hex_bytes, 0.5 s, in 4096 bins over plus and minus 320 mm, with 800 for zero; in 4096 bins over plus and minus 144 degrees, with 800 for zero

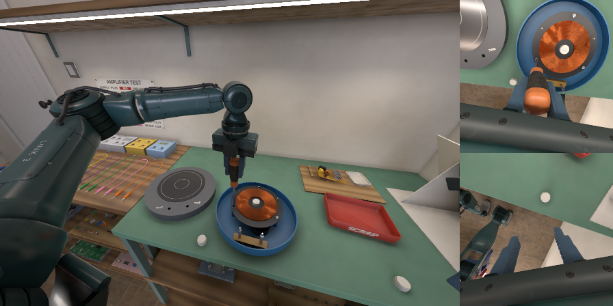R 410 312 116, 1 100 -1, 95 0 32, 56. L 13 276 356, -1 100 0, 94 1 -33, 29. Base. Camera 487, 0 51 86, 100 0 0

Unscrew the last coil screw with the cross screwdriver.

8008008008008008007D280B80F7FF800800496FFF800800800
